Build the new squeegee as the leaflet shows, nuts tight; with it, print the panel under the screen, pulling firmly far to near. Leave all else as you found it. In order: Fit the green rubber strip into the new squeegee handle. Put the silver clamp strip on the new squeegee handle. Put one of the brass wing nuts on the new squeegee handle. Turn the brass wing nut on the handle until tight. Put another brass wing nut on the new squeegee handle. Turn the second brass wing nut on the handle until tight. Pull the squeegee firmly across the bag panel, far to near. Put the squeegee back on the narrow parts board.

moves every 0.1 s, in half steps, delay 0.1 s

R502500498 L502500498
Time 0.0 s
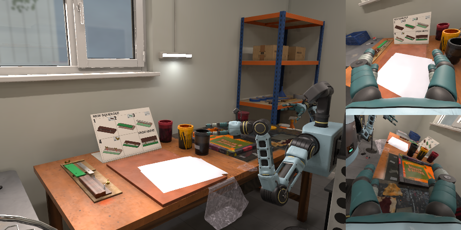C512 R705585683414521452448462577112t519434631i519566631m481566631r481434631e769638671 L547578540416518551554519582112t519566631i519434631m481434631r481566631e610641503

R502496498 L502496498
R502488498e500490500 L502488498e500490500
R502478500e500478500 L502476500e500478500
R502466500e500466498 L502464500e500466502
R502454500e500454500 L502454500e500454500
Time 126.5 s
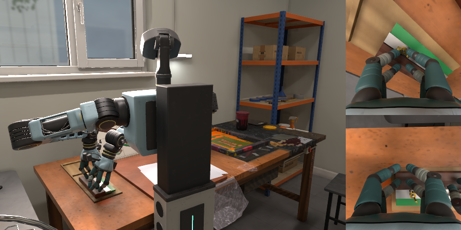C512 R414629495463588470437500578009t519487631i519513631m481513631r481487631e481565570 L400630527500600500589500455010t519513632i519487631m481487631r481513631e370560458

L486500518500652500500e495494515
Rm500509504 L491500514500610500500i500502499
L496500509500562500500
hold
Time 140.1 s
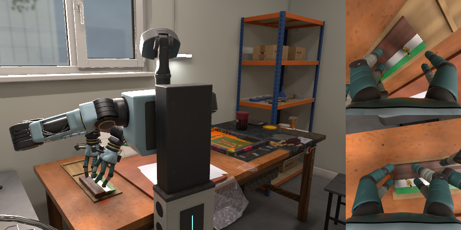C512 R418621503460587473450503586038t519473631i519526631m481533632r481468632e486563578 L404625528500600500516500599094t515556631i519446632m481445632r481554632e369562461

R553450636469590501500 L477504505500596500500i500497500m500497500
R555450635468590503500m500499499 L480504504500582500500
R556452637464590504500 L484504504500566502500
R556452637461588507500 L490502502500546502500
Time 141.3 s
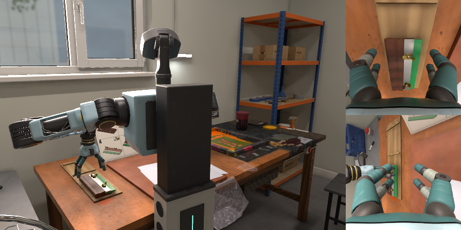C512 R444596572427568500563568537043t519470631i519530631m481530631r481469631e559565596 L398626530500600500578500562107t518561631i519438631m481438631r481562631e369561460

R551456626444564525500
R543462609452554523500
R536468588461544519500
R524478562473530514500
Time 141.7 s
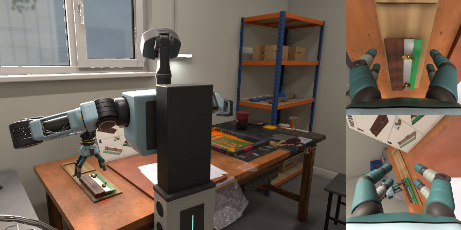C512 R451589592420559507559581493043t519470631i519530631m481530631r481469631e573560590 L398626530500600500578500562107t518561631i519438631m481438631r481562631e369561460

R514488534
hold
R503498503
hold
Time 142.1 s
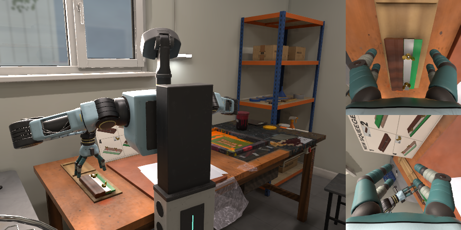C512 R454587598418556510554582479043t519470631i519530631m481530631r481469631e575559589 L398626530500600500578500562107t518561631i519438631m481438631r481562631e369561460

hold
hold
hold
hold
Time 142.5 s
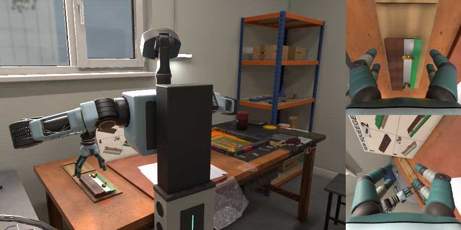C512 R454587598418556510553582479043t519470631i519530631m481530631r481469631e575559589 L398626530500600500578500562107t518561631i519438631m481438631r481562631e369561460

R499500496
hold
hold
hold
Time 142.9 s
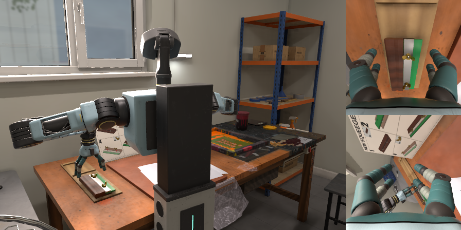C512 R453587598418556510553582479043t519470631i519530631m481530631r481469631e575559589 L398626530500600500578500562107t518561631i519438631m481438631r481562631e369561460

R502498498
hold
L502500498
L502510498
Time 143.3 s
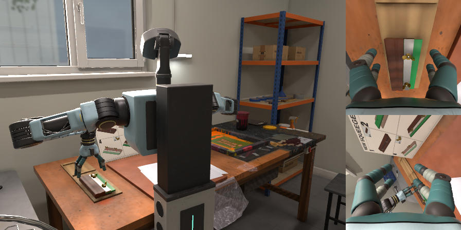C512 R453587598418556510553582480043t519470631i519530631m481530631r481469631e575559589 L398626530500600500578500562107t518561631i519438631m481438631r481562631e369561460

L502520498
L502528500
L502530500
L503532497
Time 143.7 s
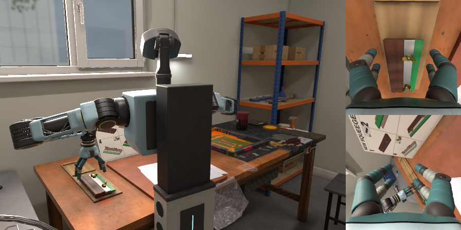C512 R454587598418556510553582480043t519470631i519530631m481530631r481469631e575559589 L398630530500600500578500562107t518561631i519438631m481438631r481562631e370562460

L503532497
L502532498
L502530498e499504506
hold
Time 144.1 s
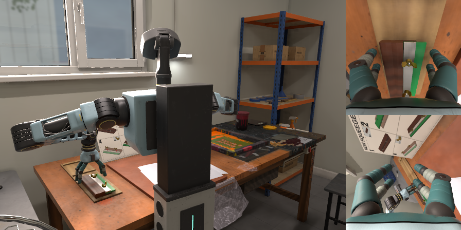C512 R454587598418556510553582480043t519470631i519530631m481530631r481469631e575559589 L398635530500600500578500562107t518561631i519438631m481438631r481562631e370564461

L502510500
hold
Lt500494500i500506500m500505500r500495500
Lt500488500i500512500m500512500r500488500
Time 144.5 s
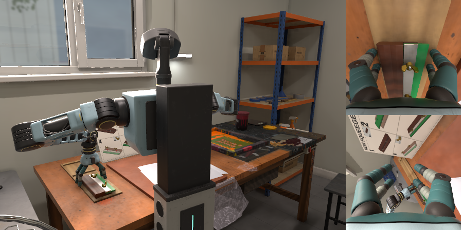C512 R453587598418556510553582480043t519470631i519530631m481530631r481469631e575559589 L398637530500600500578500562107t518561631i519438631m481438631r481562631e370564461

L500500498500502500500t500489500i500512500
Lt500497501i500506501m500505501r500495501
Lt500485502i500524502m500524502r500478502
L502498500t500469499i500546496m500546496r500455496
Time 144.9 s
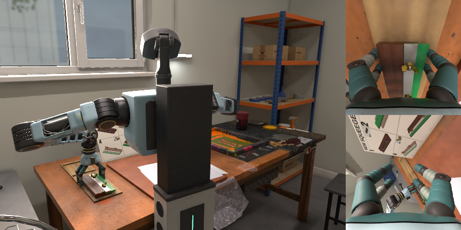C512 R453587598418556510553582480043t519470631i519530631m481530631r481469631e575559589 L398637530500600500579500562091t518553631i519446631m481446631r481554631e370564461

Lt500460495i500558488m500558488r500442488
Li500558487
hold
hold
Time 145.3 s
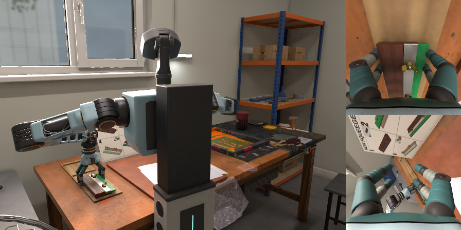C512 R453587598418556510553582480043t519470631i519530631m481530631r481469631e575559589 L398637530500600500579500562087t518551631i519448632m481448632r481551632e370564461

L502476500
L502450502500496500500
L505422513499480496500
L512410526496460491500
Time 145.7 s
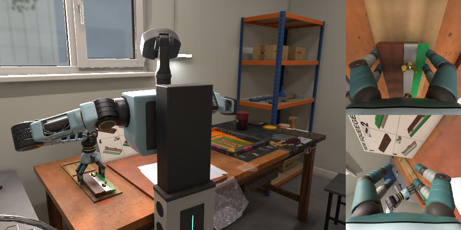C512 R453587598418556510554582480043t519470631i519530631m481530631r481469631e575559589 L398633530500600500578500563087t518551631i519448632m481448632r481551632e369562461

L518416541490438484500
L522430552485422481500
L523446558481414478500
L526454560477412479500
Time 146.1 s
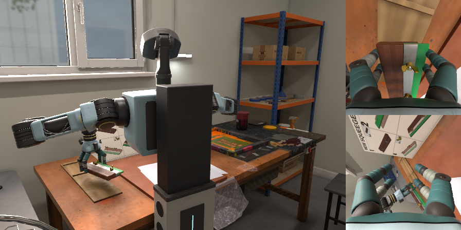C512 R453587598418556510553582480043t519470631i519530631m481530631r481469631e575559589 L401620537509600497551498586087t518551631i519448632m481448632r481551632e369563469

L526456560475412481500
L526456560473412481500
L526458560470412484500
L526458560467414483500
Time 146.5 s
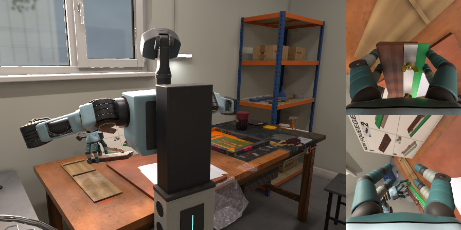C512 R453587598418556510554582480043t519470631i519530631m481530631r481469631e575559589 L405614547523597491504508600087t518551631i519448632m481448632r481551632e370566481

L526458560464414486500
L526458560462416486500
L526458560458416487500
R499500494 L526458560456418487500
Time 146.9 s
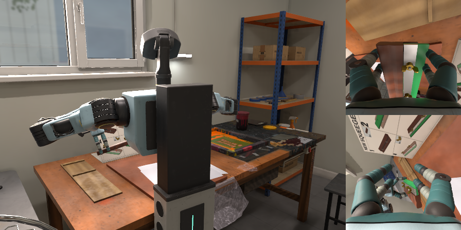C512 R453587598418556510554582480043t519470631i519530631m481530631r481469631e575559589 L410607557536592485459530586087t518551631i519448632m481448632r481551632e372567493

R485498481e484504510 L525460558453422490500
R471498463 L525462556453426492500
R452498443 L521466547459438493500
R441498429 L517472537468452495500
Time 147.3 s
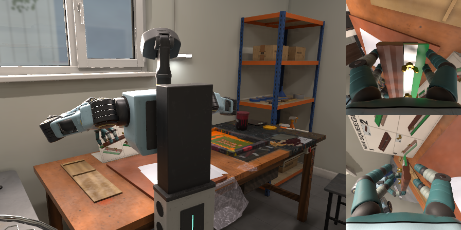C512 R452587596418556510553582480043t519470631i519530631m481530631r481469631e573560590 L414602565547586480432549554087t518551631i519448632m481448632r481551632e376566501

R441498431 L509482523481470496500
R452498441 L504490509491484498500
R471498461 L502494502
hold
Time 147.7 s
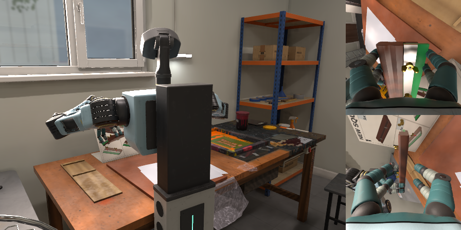C512 R442587585418556510554582479043t519470631i519530631m481530631r481469631e560567594 L416598570553582478424557530087t518551631i519448632m481448632r481551632e378565507

R496498491
hold
hold
hold
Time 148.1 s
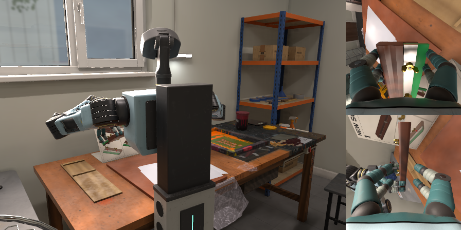C512 R440587583418556510554582479043t519470631i519530631m481530631r481469631e559568595 L416598570553582478424557529087t518551631i519448632m481448632r481551632e378565507

hold
hold
L501498496
hold
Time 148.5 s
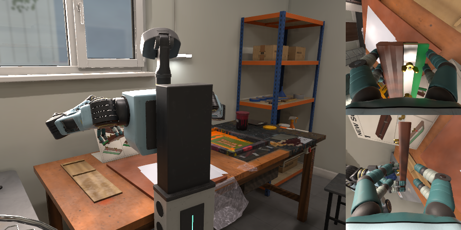C512 R440587583418556510553582480043t519470631i519530631m481530631r481469631e559568595 L416598570553582478424557529087t518551631i519448632m481448632r481551632e378565507

hold
hold
hold
B496495503
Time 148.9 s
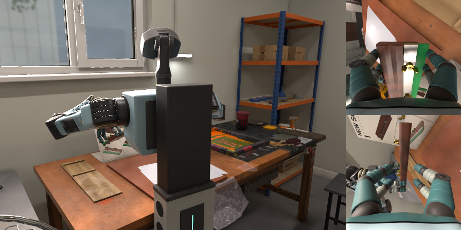C512 R440587583418556510553582480043t519470631i519530631m481530631r481469631e559568595 L416598570553582478424557529087t518551631i519448632m481448632r481551632e378565507

B489486508
B481477514
B474468520
B468461524
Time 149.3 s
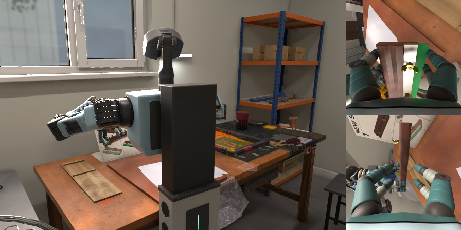C512 R446587580418556507554582481043t519470631i519530631m481530631r481469631e567568595 L422599566554582480423558527087t518551631i519448632m481448632r481551632e389565500

B464455527
L502498500502500500500 B462452529
B461450531
B461451530
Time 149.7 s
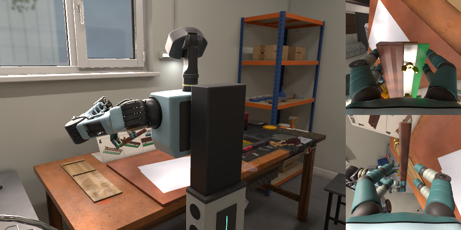C512 R465587573417556500555582486043t519470631i519530631m481530631r481469631e584568598 L442598556555582485421557520087t518551631i519448632m481448632r481551632e415565487

B463454528
B467459525
B473465522
B479473517
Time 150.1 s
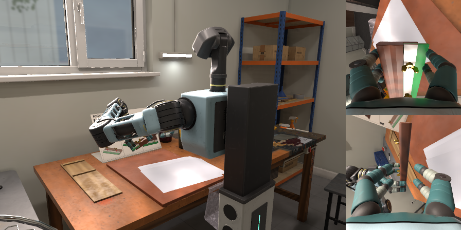C512 R483587567417556493556582491043t519470631i519530631m481530631r481469631e598568602 L462598549556582490419557514087t518551631i519448632m481448632r481551632e439565479

B486482511
L495498497 B493492505
B498494503
B501486507
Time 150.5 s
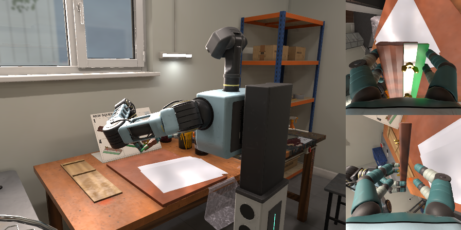C512 R489587566418556491556582492043t519470631i519530631m481530631r481469631e602568603 L468598547557582491419557511087t518551631i519448632m481448632r481551632e445565477

B502474513
B502462518
B502452522
B503445526
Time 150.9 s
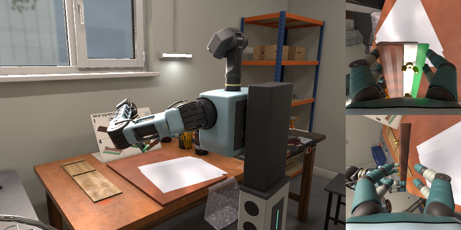C512 R494587572418556487557582495043t519470631i519530631m481530631r481469631e607568617 L474598552557582494419558508087t518551631i519448632m481448632r481551632e457565482

B504442528
B504441529
B504442529
B503445527
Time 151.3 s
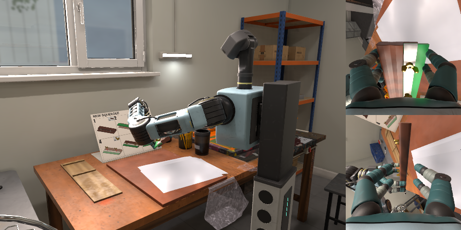C512 R504587585420556480557582500043t519470631i519530631m481530631r481469631e612568640 L485598564558582499418558501087t518551631i519448632m481448632r481551632e475565492

B503451523
B502460519
B501471514
B501483509
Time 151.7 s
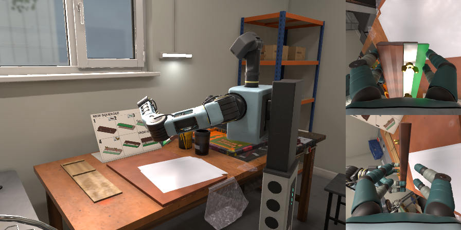C512 R511587596421556475557582503043t519470631i519530631m481530631r481469631e615568656 L495598574557582502418557495087t518551631i519448632m481448632r481551632e487565500

hold
hold
hold
hold
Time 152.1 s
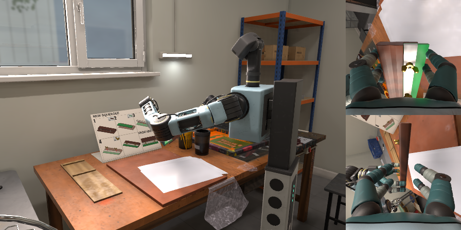C512 R511587597421556474557582504043t519470631i519530631m481530631r481469631e615568657 L495598574558582503418558494087t518551631i519448632m481448632r481551632e488565501

hold
hold
hold
hold
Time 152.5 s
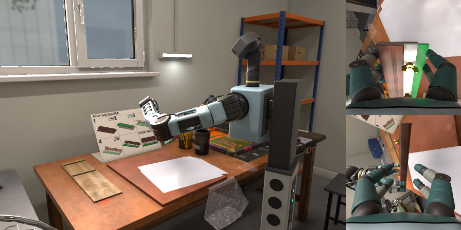C512 R512587597421556474557582504043t519470631i519530631m481530631r481469631e615568657 L495598575557582503418557494087t518551631i519448632m481448632r481551632e488565501

R486510491
R468524487
R453536482498500500500
R446540479
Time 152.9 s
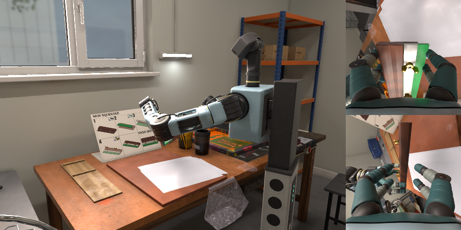C512 R508589596421556474557582504043t519470631i519530631m481530631r481469631e611570656 L495598574557582503418557494087t518551631i519448632m481448632r481551632e488565501

R444542480498502500500
R446542479
R450540478498502502500
R455536482498500502500
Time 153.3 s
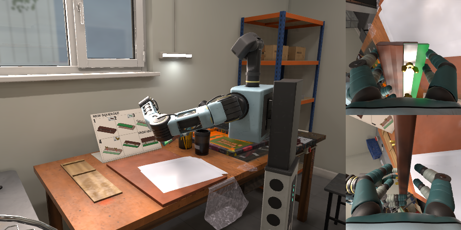C512 R500595593421556474557582503043t519470631i519530631m481530631r481469631e604574653 L495598574557582503418557494087t518551631i519448632m481448632r481551632e488565501

R470524486
R484512493
hold
Rt500505500i500495500m500496500r500506499
